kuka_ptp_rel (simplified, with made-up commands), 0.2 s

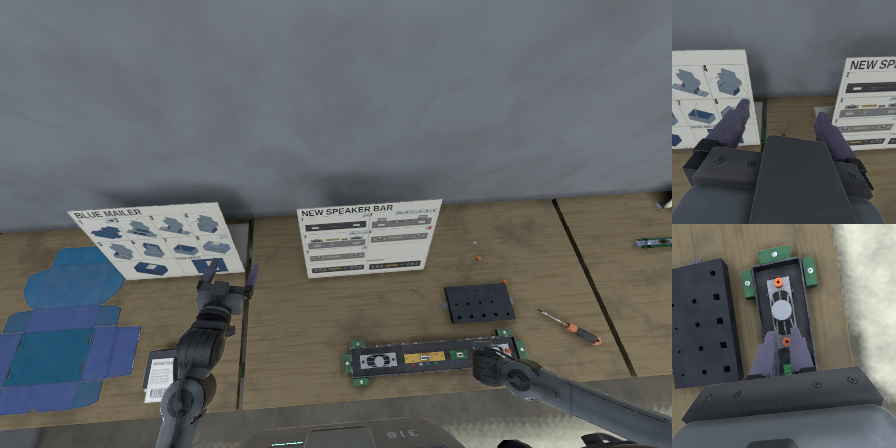R joints -31 69 -46 110 -6 -67 -13, 86 -480 68, 0 -50 -87, -100 -1 0, 20. L joints -45 12 0 138 0 -30 0, 370 252 312, 89 -6 -46, -15 -98 -15, 94. Torso joints 637. Base. Head -4 68. Camera 217 -4 945, 37 -3 -93, -7 -100 0

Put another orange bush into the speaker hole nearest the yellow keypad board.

R: PTP_REL {A1 -1.21, A2 3.82, A3 5.03, A4 0.28, A5 -7.65, A6 6.27, A7 3.22}
R: GRIP(28.1)
